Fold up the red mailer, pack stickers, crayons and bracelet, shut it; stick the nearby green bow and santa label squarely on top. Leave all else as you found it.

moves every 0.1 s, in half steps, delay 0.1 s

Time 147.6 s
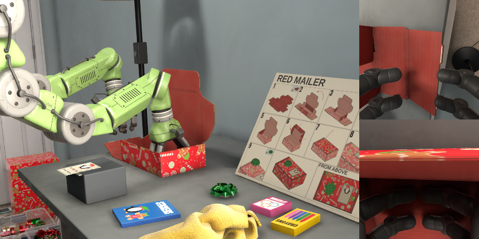C511 R488599596512598513418517445005t518488631i518509629m482511630r482488630e431551530 L447586654516595473447532579039t519527631i518472631m482472631r482527631e384540616

Ri500512508
Rm500505504
Ri500513508 L504514497502500502500
L506542497507500503500
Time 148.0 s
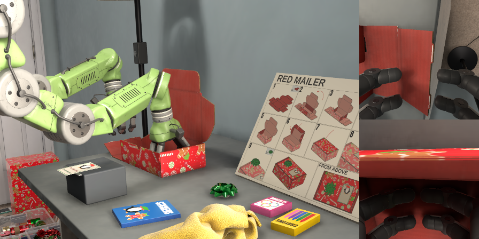C511 R488599596513598513418518445006t518488631i518509629m482511630r482488630e431551530 L446586655515596475447529579039t519527631i518472631m482472631r482527631e384540616

L505556495509500507500
Ri500514509 L505550493511500506500
Rm500505504 L507532491
Ri500515509 L508516486
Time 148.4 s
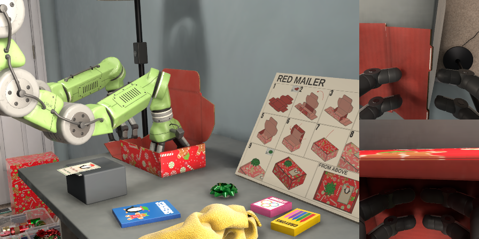C511 R488599596513598513418518445006t518488631i518510629m482511630r482488630e431551530 L447596654512597480446523581039t519527631i518472631m482472631r482527631e385545614

L513504480
Ri500516509 L518500473495500497500
L521498468488500492500
L523496468481500487500
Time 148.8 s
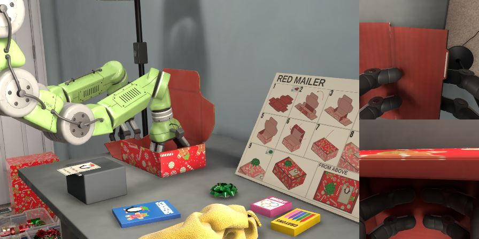C511 R488599596513598513418518445006t518488631i518510630m482512631r482488630e431551530 L449598651512597480446523581039t519527631i518472631m482472631r482527631e385546612

Ri500517509 L523494468477500486500
Rm500505503 L521490468477500486500
Ri500518509 L518486473482500489500
L515480479488500492500
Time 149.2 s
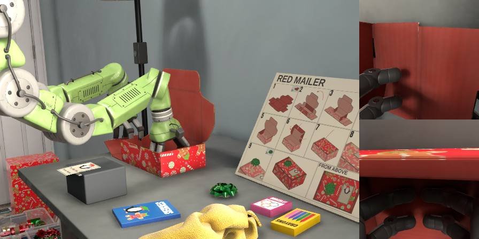C511 R488599596513598513418518445006t518488631i518510630m482512631r482488630e431551530 L454596644521592467449539576039t519528631i518472631m482472631r482527631e385545613

L513470483491500493500t500500499
Ri500518509 L509464484493500495500
Ri500519510 L511462482r500499500
L516460477502500502500
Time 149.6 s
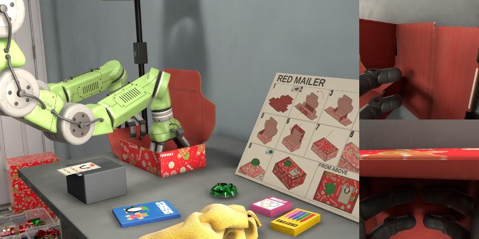C511 R488599596513598513418518445007t518488631i518511630m482512631r482488630e431551530 L457591640525588460451547573041t519529631i518472631m482472631r482529631e384543613

L521460470507500505500
L522464466509500507500r500498499
Ri500520510 L526470461509500507500t500498500r500498499
L527476459510500508500
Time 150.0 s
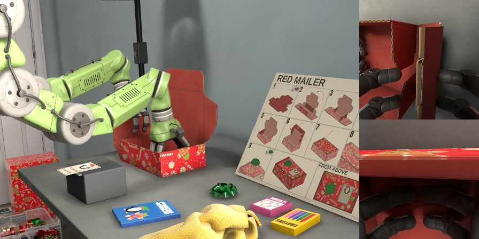C511 R488599596513598513418518445007t518488631i518511630m482512631r482488630e431551530 L460583635524590464450543575041t519529630i518472631m482472631r482529631e386540610

L527482459512500508500t500497500r500498500
Ri500521510 L527486459512500508500
L526492461512500508500
L526496463512500508500r500500501
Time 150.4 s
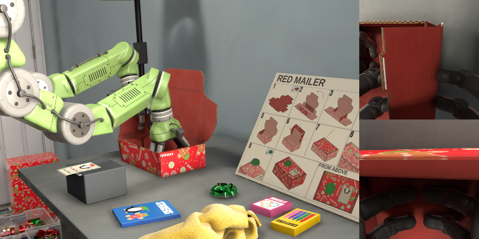C511 R488599596513598513418518445007t518488631i518511630m482512631r482488630e431551530 L465579627518594471447534578039t519528631i518472631m482472631r482527630e390538606

L521502468512500508500r500501500
Ri500522511 L519506470512500508500
Rm500504503 L514510477509500507500r500496499
L508506486500502502500r500493499
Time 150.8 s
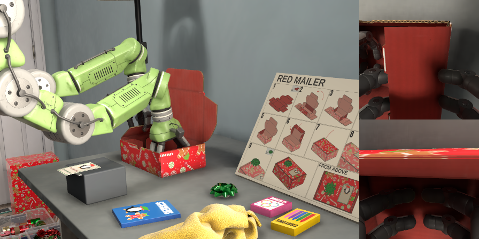C511 R488599596513598513419518445007t518488631i518511630m482512631r482488630e431551530 L468578623513597479445525580040t519528630i518472631m482472631r482533631e394536603

L498502500489502494500t500496499i500504498m500504498r500494499
L488492514475500484500t500494499i500508497m500508497r500492499e476512523
L479484530468500477500i500508497m500508497r500492498e469510532
Rm500503502 L471480542465500476500t500495499i500506498m500506498r500492498e468506538
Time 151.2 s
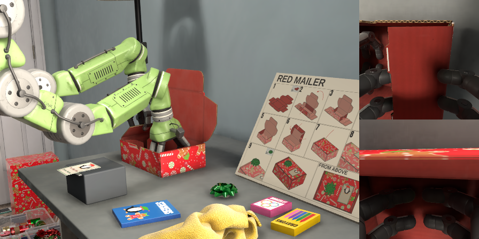C511 R488599596513598513418518445007t518488631i518511630m482513631r482488630e431551531 L469578623516596475446530579035t519526629i518475630m482475629r482530630e393537604

Ri500523510 L466476549466500478500i500504499m500504499r500494498
L461478556466500480500t500505502i500492503m500492503r500503502
L455484567475500482500t500507502
Rm500502502 L447496580t500505501
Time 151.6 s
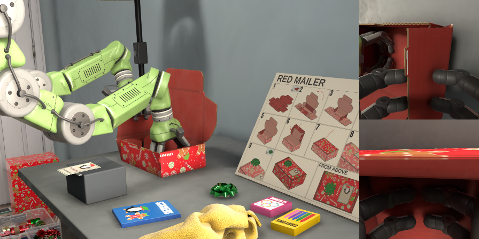C511 R488599596513598513418518445007t518488631i518511630m482513631r482488630e431551530 L462573632530583453454556569027t519523629i518480629m482480628r482523629e386536612

L442508585496500499500t500501500
L442514585498500500500i500499500m500499500
L450530572496500499500
L466550551493500495500
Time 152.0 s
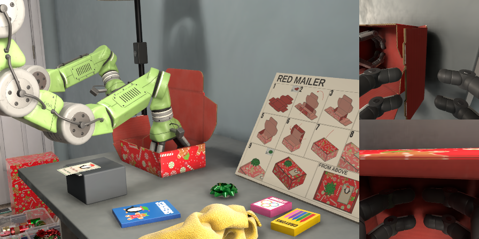C511 R488599596513598513419518445007t518488631i518511630m482513631r482488630e431551530 L451573649534578448456562565040t519528630i518472631m482472631r482527631e382534621

L480552528493500495500
L493528509495500497500
Ri500524510m500501501
hold
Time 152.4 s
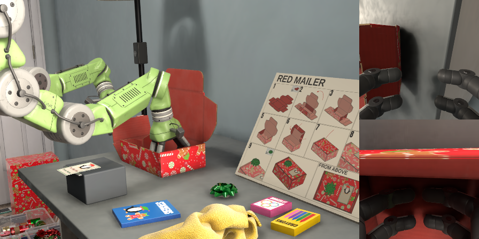C511 R488599596513598513419518445007t518488631i518511630m482513631r482488630e431551530 L445582657536574443459567561040t519528630i518472631m482472631r482527631e381536627

hold
hold
hold
L504500497
hold
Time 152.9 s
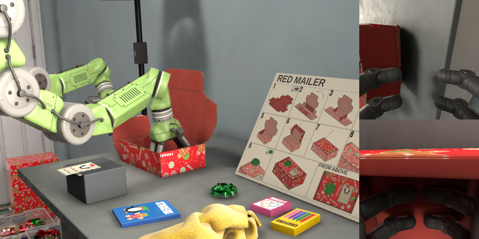C511 R488599596513598513419518445007t518488631i518511630m482513631r482488630e431551530 L446582656537574444459567561040t519528630i518472631m482472631r482527631e381536627

Rm500500501
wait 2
L509512484
L521524468
L527518457
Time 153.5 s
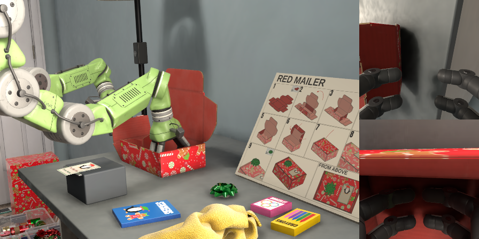C511 R488599596513598513419518445007t518488631i518511630m482512631r482488630e431551530 L446582656537574444459567561040t519528630i518472631m482472631r482527631e381537626

Ri500525510 L531502454498500498500
L531494454495500497500
Rm500500501 L531490454495500497500e504512479
Rm500500501 L530488452495500497500e504512479
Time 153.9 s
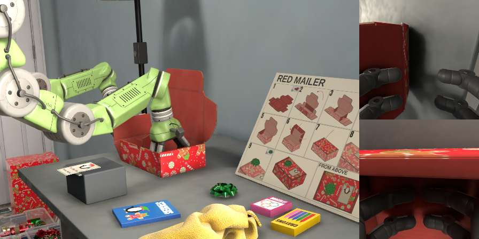C511 R488599596513598513419518445007t518488631i518511630m482512631r482488630e431551530 L452584648537573443459568561040t519528630i518472631m482472631r482527631e382539622

Rm500499500 L530488452495500497500e505508481
Rm500501500 L531490454e507504481
Rm500501500 L529492456498500498500e507506483
L529494456498500498500e505506483
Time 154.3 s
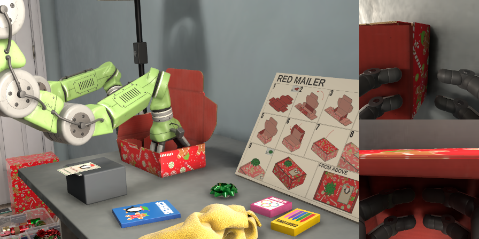C511 R488599596513598513419518445007t518488631i518511630m482512631r482488630e431551531 L459582637538571441461571559040t519528630i518472631m482472630r482527631e383541617

L527496459e505506485
Ri500525511e495508493 L524500463e505508485
L520506466502500502500
L518506475512500508500
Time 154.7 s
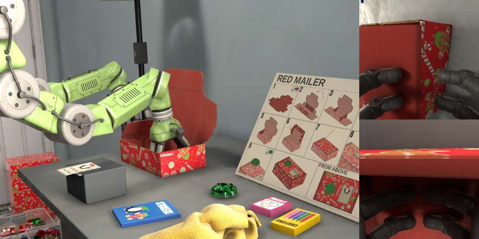C511 R488599596513598513419518445008t518488631i518511630m482512631r482488630e431551531 L464581629539570440461571558039t519528630i518473631m482473630r482527631e384543614

Rm500500501 L513510480521500515500m500499501
L508510486527500518500
L504512489530500519500
Rm500500501 L505512491532500521500
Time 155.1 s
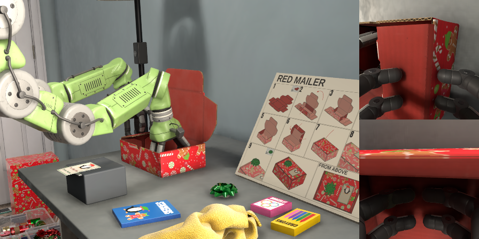C511 R488599596513598513419518445008t518488631i518511630m482512631r482488630e431551531 L467583626534578447456563565039t519528630i518473630m482473630r482528631e386543610

Rm500501500 L505514491532500523500
Rm500501500 L505516493532500523500m500499502
Rm500501500 L503518493532500523500
Rm500500501 L501520496532500523500
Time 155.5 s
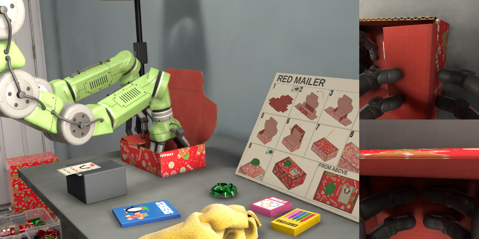C511 R488599596513598513419518445008t518488631i518511630m482512631r482488630e431551531 L467586625520593469448537577040t519528630i518472630m482472630r482528631e390542606

Rm500499500 L501522496530500521500
L504522499527502518500
L506522501523500514500m500501500
L509520503518500511500t500499501
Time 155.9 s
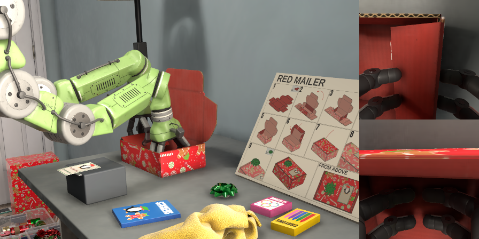C511 R488599596513598513419518445008t518488631i518511630m482512631r482488630e431551531 L467590625506599489445512582040t519528630i518472631m482471632r482528631e394541602

L507520505514500510500t500496499i500506498m500507497r500494498
Rm500501500 L503516506t500487495i500519492m500520491r500481492
L501510504t500480490i500529484m500530483r500471483
L500506502t500480490i500526484m500526484r500471482
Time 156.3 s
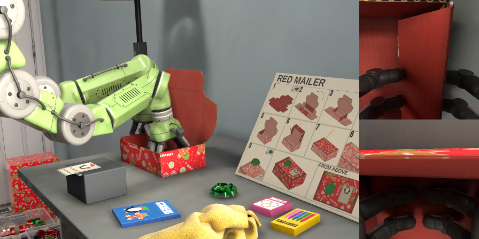C511 R488599596513598513419518445008t518488631i518511630m482512631r482488630e431551531 L468593627499600499444500583030t519525629i518478628m482478629r482525629e397541601

L502504500t500485492i500515493m500515493r500476486
L504504497t500487494i500511495m500511495r500479488
L504504497t500489495r500480489
L504506497500500500500i500511494
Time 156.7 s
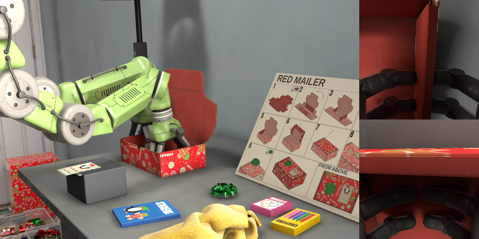C511 R488599596513598512419518445008t518488631i518512630m482512631r482488630e431551531 L467595629499600499444500583009t519516626i518490624m482490624r482516625e397542601

L504510499r500482490
L504510499
L502512500m500510495
Lt499493496
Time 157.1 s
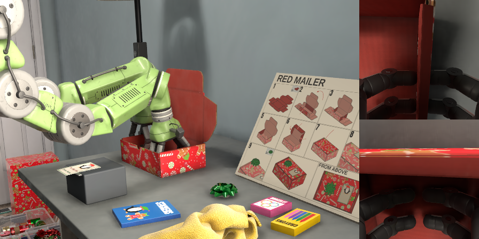C511 R488599596513598513419518445008t518488631i518512630m482512631r482488630e431551531 L467595629499600500444500583006t519513625i518491624m482491624r482513624e397542601

hold
hold
Ri500524511 L508508497506502489500t500496498i500506497m500505498r500492496
L509506494514504477500t501500500i500501500m500501500r500499500
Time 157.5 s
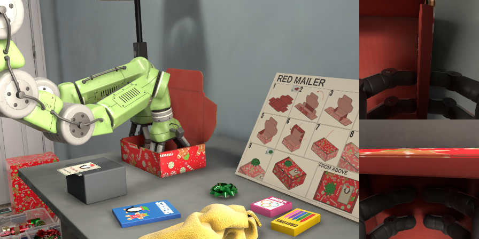C511 R488599596513598513419518445008t518488631i518512630m482512631r482488630e431551531 L467595629499600500444500583006t518513625i518491624m482491624r482513624e397542601

L511504492520506472500t501501500i500499501m500499500r500501500
L512500490519508470500t500501501i500498501m500498500r500501500
L512494490519508470500t500501500i500497500m500497500r500500499
L511490492521506470500t500497500i500501500m500501500r500496499
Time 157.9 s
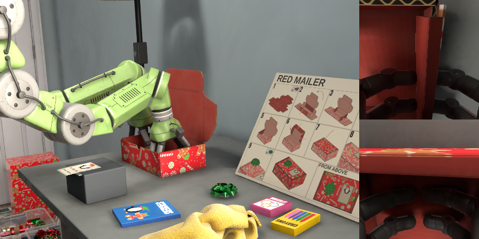C511 R488599596513598512419518445008t518488631i518512630m482512631r482488630e431551531 L469595629517598511447499585011t519516625i518490624m482490624r482517626e388550596

L509486492521508470500t500497499i500501500m500499500r500495498
L507480493523512470500r500493497
Ri500523511 L505476493525512469500t500496498m500499500r500492495
L503472495525512469500r500491494
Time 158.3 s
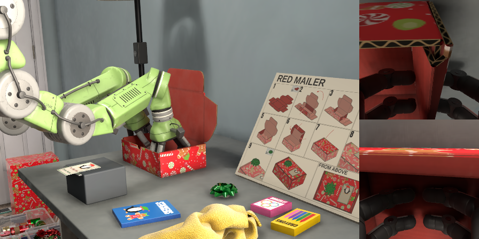C511 R489599595513598512419518445008t518488631i518512630m482512630r482488630e431551531 L470593629536590524452497587013t519518626i518488625m482489625r482520628e377556591

Rm500500501 L501472496525514469500t500496498i500502499r500490493
L501472496525514469500r500489493
L501472496525514469500t500497498i500503498r500489492
L502472498525512471500t500501505i500496505m500496506r500499501
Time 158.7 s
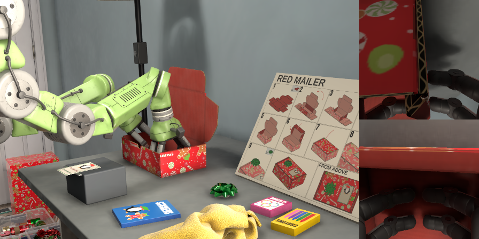C511 R489599595513598513419518445008t518488631i518512630m482512630r482488630e431551531 L470589629556576534458491590011t519515625i518487625m482489625r482519628e364561587

L502478498523510478500t500503506i500495505m500498506r500502503
L501484496516510485500m500500505r500503503
L500496500509508492500t500501501m500503501
Ri500522510 L500500502508504497500m500505500r500502501
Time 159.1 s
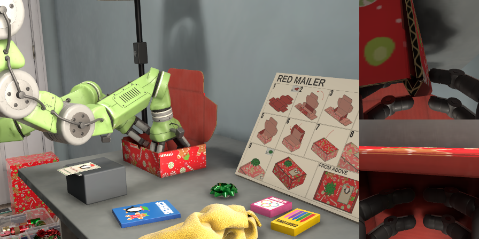C511 R488599595513598513419518445009t518488631i518512630m482512631r482488630e431551531 L471584629569561538463484592019t519518631i518482630m482486630r482520630e355563585

L500500502506504499500m500505500
Ri500521510 L498500502504504499500m500505500
L498502502504504499500m500505500
L498502502504504501500t500498499i500503499m500502499r500497499
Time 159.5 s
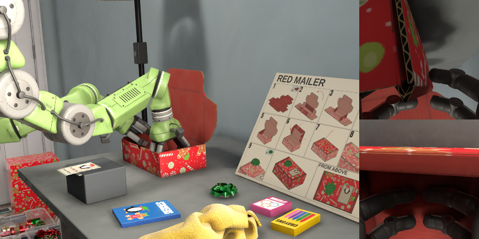C511 R488599595513598512419518445009t518488631i518512630m482512631r482488630e431551531 L471584629572558538466482592021t519518631i518480631m482492631r482522631e354564584

L498504502504504501500t500495498i500509496m500505496r500492497
L498504502504504499500t500492496i500513493m500508493r500488494
Ri500520510 L498510502i500514493m500508494r500490495
L498516500t500494497i500512494m500507496r500492497
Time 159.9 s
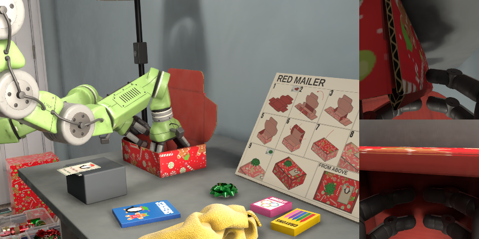C511 R488599595513598512419518445009t518488631i518512630m482512631r482488630e431551531 L471584630573557538468479592014t519513629i518483630m482498627r482515628e353564584

Ri500520511 L500520500t500494498i500510496m500505499
L500524500m500506498
L498522500i500508497
hold
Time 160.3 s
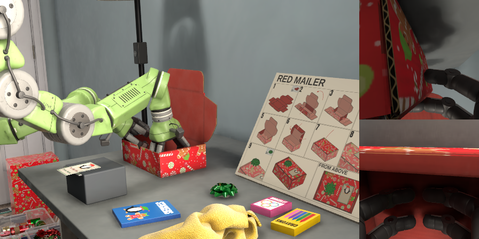C511 R488599595513598513419518445008t518488631i518512630m482512631r482488630e431551531 L471585630573556538468479592009t519512629i518487628m482500626r482512627e352564584

hold
hold
Lt499489494i500515493m500512492r500487493
L500524500t499482488i500524485m500520483r500478485
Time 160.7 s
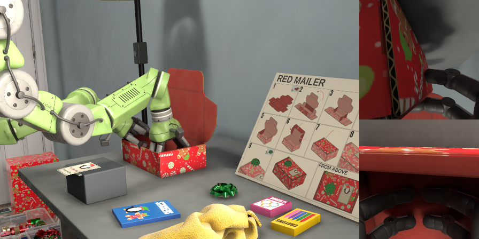C511 R488599595513598513419518445008t518488631i518511630m482512631r482488630e431551531 L471585630573556538468478592009t519512629i518487628m482500626r482512627e352564584

Rm500501499 L500524500t500481487i500525483m500521481r500477484
L500524500t500479486i500527480m500523481r500476484
hold
hold
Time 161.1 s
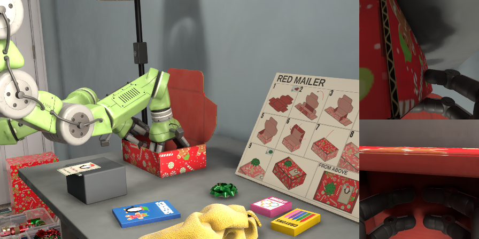C511 R488599595513598513419518445007t518488631i518511630m482512630r482488630e431551531 L470585630574556539468478592007t518512629i518489628m482500626r482512626e352564584

Rm500500501
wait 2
Rm500499500 L500532500t501480487i500525482m500521483r500478486
L498538498t501482488i500523484m500520485r500480488
L498546498t501483489i500522485m500519486r500481489
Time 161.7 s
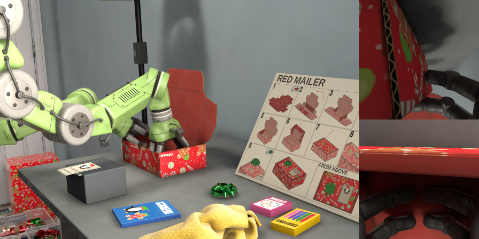C511 R488599595513598513419518445007t518488631i518511630m482512631r482488630e431551531 L470585630574555539468478592007t518513630i518489629m482501627r482511627e352564584

L496554499i500521485m500518486r500482489
L495560497t500484490i500520487m500517487r500482490
Ri500523510 L493564497m500516488
L493566497t500484490i500519488r500483491
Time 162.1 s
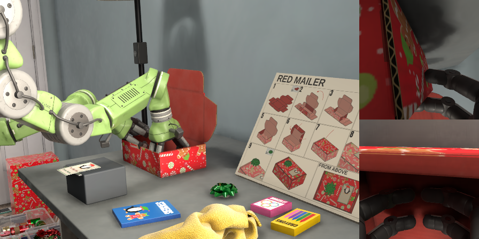C511 R488599595513598513419518445006t518488631i518510630m482512631r482488630e431551530 L470585629575554539467478592007t518513630i518489629m482501627r482512627e352564584

hold
Ri500524510
hold
hold
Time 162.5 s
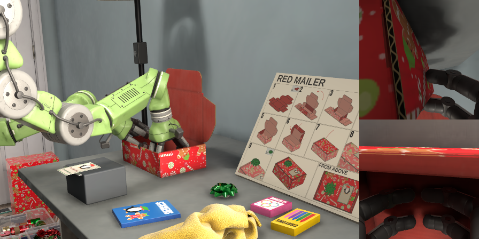C511 R488599595513598513419518445007t518488631i518510630m482512631r482488630e431551530 L471586629575554539468478592008t518514630i518490629m482501627r482512627e352564584

Ri500525510
Lt500485491i500516489m500514490r500486492
Lt500487493i500513492m500511493r500488495
L492560499t500488493i500511493m500509494r500490496
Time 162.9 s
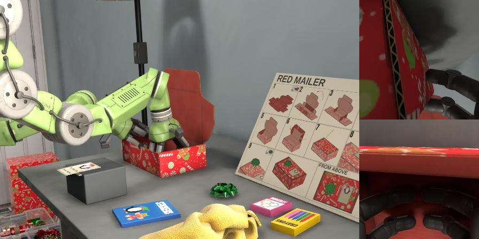C511 R488599595513598513419518445007t518488631i518511630m482512631r482488630e431551531 L471586629574554539468478592008t518514630i518490629m482501627r482512627e352564584

Ri500525510 Lt500489494i500509494m500508495r500492497
Lt500490495i500508495m500507496r500493498
Ri500526510 Li500507496m500506497
L492560499t500491496m500505498r500494499
Li500506497
Lr500495499
R498524498501500506500i500526510 L492558499t500494498i500504498m500503499r500496500
R497518494502500512500 L494550499499500504500t500498499i500501499m500501500r500499500
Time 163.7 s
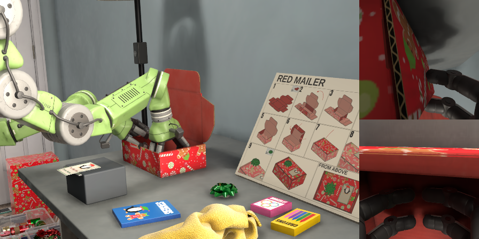C511 R488599595513598513419518445007t518488631i518511630m482512631r482488630e431551531 L471586629574555539468478592008t518514630i518490628m482501626r482512626e352564584

R497510492503502520500i500526510 L496540501498500502500t500501500i500499500m500499500r500500501
R498504490504502524500 L496530503500500500500t500501500i500498500r500501500
R498500490504502524500 L496520503502500498500t500502500i500497500m500498501r500502501
R498498490504500524500i500517507 L498510502501500496500t500503500i500497501m500497502r500503502
